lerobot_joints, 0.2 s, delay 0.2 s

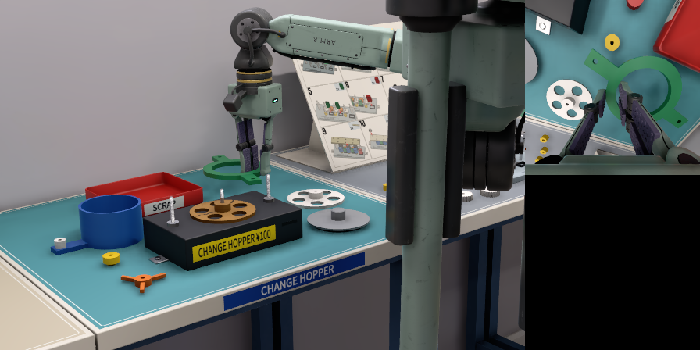R joints 36 96 -80 94 -82 99 -68, 744 110 66, -1 1 -100, 79 61 -1, 21. Torso joints 606. Base. Camera -683 594 479, 91 -31 -28, -34 -94 -3
{"j1.pos": 35.6, "j2.pos": 96.5, "j3.pos": -80.4, "j4.pos": 94.0, "j5.pos": -82.1, "j6.pos": 99.1, "j7.pos": -68.0, "grip.pos": 17, "t1.pos": 606.0, "forward.pos": 0.0, "left.pos": 0.0, "turn_left.pos": 0.0}

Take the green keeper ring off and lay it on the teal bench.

{"j1.pos": 35.9, "j2.pos": 93.1, "j3.pos": -83.7, "j4.pos": 92.0, "j5.pos": -86.7, "j6.pos": 96.1, "j7.pos": -84.2, "grip.pos": 0, "t1.pos": 606.1, "forward.pos": 0.0, "left.pos": 0.0, "turn_left.pos": 0.0}
